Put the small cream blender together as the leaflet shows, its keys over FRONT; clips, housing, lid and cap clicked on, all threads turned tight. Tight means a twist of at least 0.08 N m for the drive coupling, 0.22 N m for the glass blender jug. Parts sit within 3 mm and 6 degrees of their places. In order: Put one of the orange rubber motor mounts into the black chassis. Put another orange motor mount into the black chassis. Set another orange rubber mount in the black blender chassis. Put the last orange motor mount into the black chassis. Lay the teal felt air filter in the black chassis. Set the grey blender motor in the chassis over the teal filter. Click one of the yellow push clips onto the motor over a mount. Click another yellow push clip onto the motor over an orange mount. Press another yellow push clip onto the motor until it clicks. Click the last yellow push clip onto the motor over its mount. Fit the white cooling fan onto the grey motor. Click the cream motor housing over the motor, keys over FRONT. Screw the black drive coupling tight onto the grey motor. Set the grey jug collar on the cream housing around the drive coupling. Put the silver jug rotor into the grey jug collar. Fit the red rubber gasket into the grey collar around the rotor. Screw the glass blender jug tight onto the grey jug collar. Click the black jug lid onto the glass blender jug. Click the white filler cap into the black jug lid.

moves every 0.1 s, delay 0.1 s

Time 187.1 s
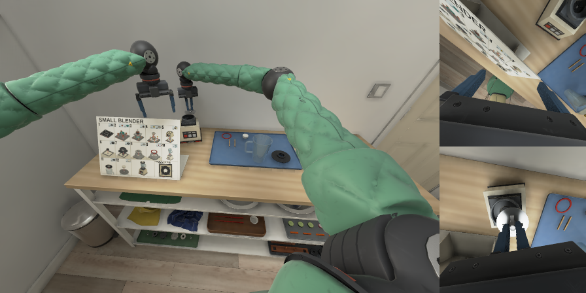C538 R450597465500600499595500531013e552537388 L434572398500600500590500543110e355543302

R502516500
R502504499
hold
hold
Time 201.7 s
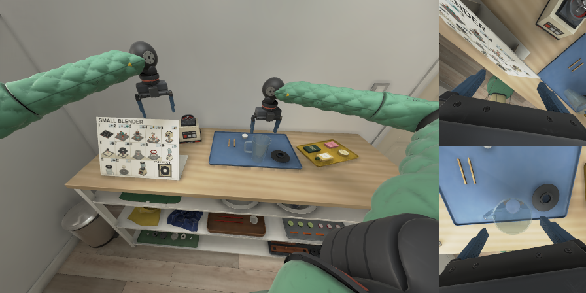C538 R555604409500600501600500508110e660550337 L433572399500600500590500543110e353544303

hold
hold
hold
hold
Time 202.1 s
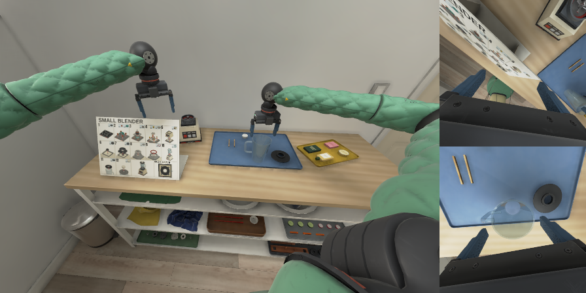C538 R556607409500600500600500508110e660551337 L433573398500600500590500543110e354544302

hold
R499507498
R499516498
R500519498
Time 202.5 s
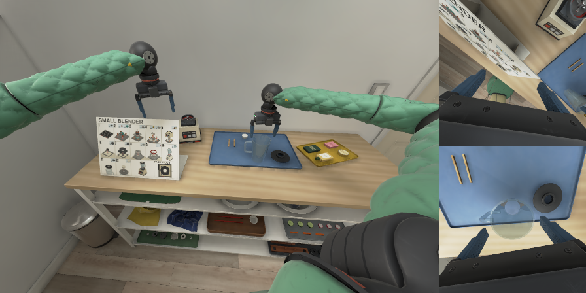C538 R555610409500600500600500508110e660551337 L433573399500600500590500543110e354544303

R500516499
R500509499
R499502498
hold
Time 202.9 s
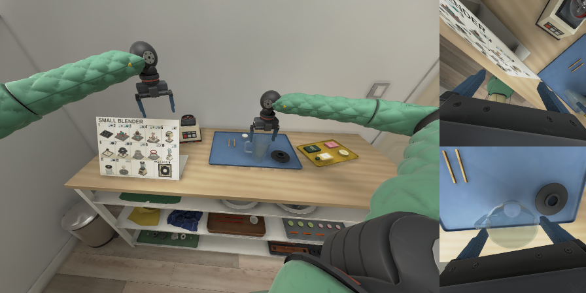C538 R556616409500600500600500508110e660552337 L433573399500600500590500543110e354544303

R499497498500500500487
hold
hold
hold
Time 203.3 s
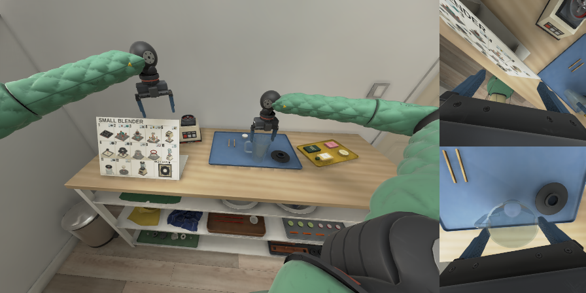C538 R555616409500600500600500508102e660552337 L433573399500600500590500543110e354544303

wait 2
R499486499e497494504
R497474500
R484463507500499500500
R469460514500497500500
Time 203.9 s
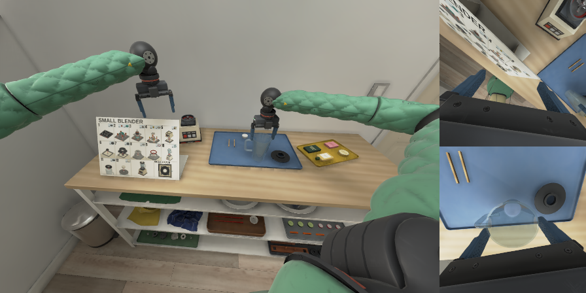C538 R555611409500600500600500508102e660551337 L433573398500600500590500543110e353544303

R455463522500496500500
R449473526501496500500e455479544
R447477527501496500500
R447476527501496501500
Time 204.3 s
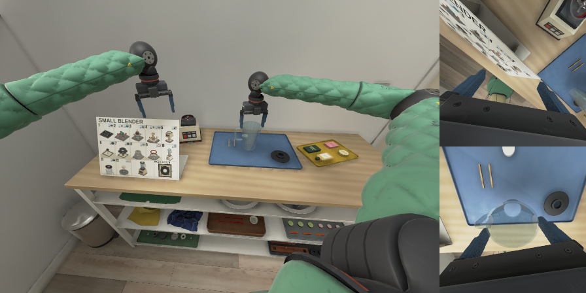C538 R538598418500600500599500513102e646543352 L433573399500600500590500543110e353544303

R446475527500496501500
R447476526500496500500e444484537
R445475527501496500500e441484535
R446476527501496500500e441486531
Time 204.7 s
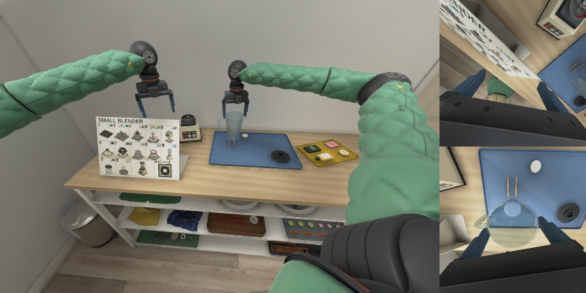C538 R516589430500600499598500518102e626536366 L433572398500600500590500543110e354543302

R447477526501496500500e440488528
R446476527501496500500e437490526
R447475527501496500500e434491524
R447476527500496500500e433492520
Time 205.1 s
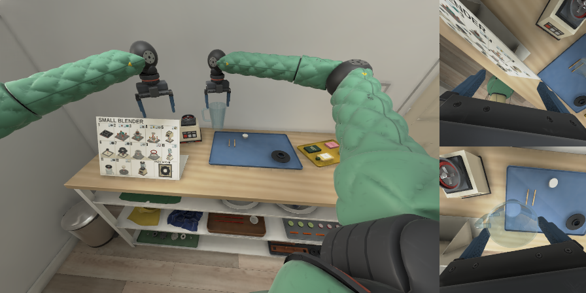C538 R494580441500600500597500524102e604530377 L433573398500600500590500543110e354543302

R447476526500496501500e430493518
R447476527501496501500e426496516
R447475527501496500500e422496512
R447477527501496500500e419498508
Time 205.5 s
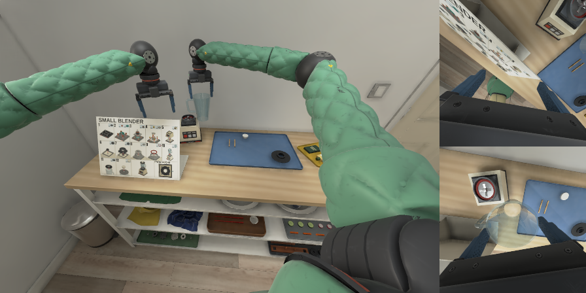C538 R471572453500600499595500530102e578525383 L434573398500600500590500543110e355543302

R451485524501497500500e421502505
R458496521501497500500e427508502
R475510513
R492519504
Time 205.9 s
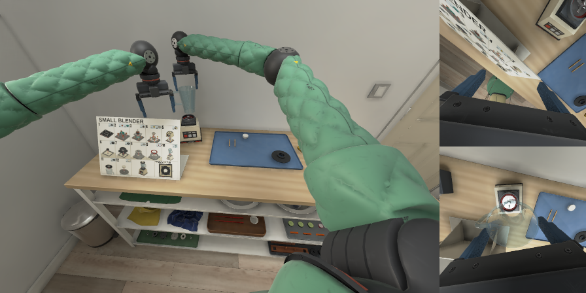C538 R450566464500600499594500535102e551523385 L434573398500600500590500543110e355543302

R503514500
hold
hold
hold
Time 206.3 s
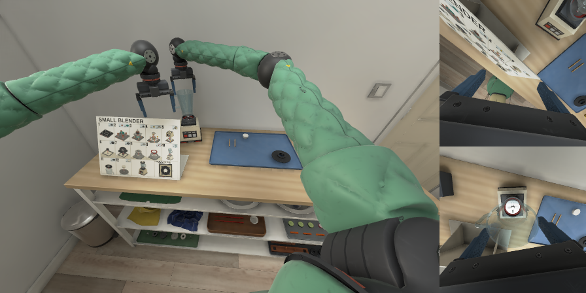C538 R448572466500600500594500535102e549526385 L434572398500600500590500543110e355543302

hold
hold
hold
R501498498
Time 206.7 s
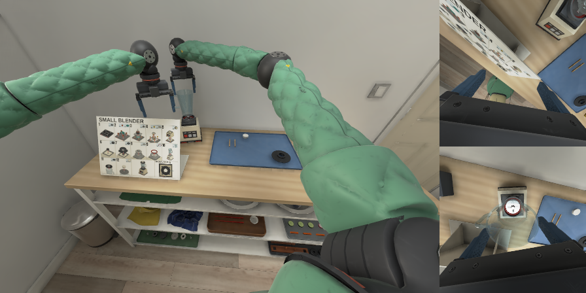C538 R448572466500600500594500535102e549526385 L434572398500600500590500543110e355543302

hold
R500497498
hold
hold
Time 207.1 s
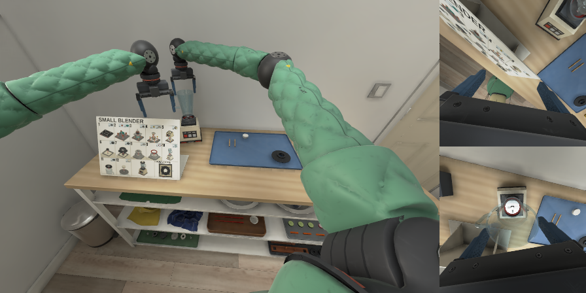C538 R448573466500600500594500535102e549526385 L434572398500600500590500543110e355543302

R499502498
R500506498
R500508498
R500506498
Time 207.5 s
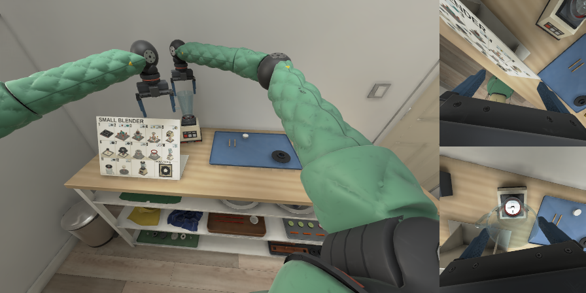C538 R448575466500600500594500535102e549527386 L434572398500600500590500543110e355543302

R500505497
R500504497
R499502497
hold
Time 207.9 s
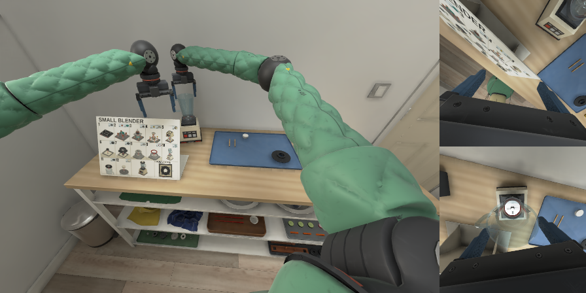C538 R448579465500600500594500535102e550529386 L434572398500600500590500543110e355543302

hold
hold
R499499498500523501500
R499499498500546501500
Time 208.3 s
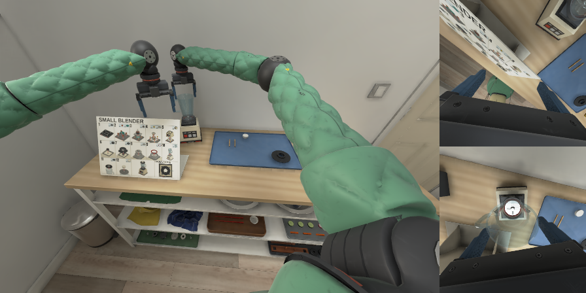C538 R448579466500600500594500533102e549529386 L434572398500600500590500543110e355543302

R499499498500556501500e483504501
R499499498500555501500
R499499498500555501500
R499499498500557501500e483501500
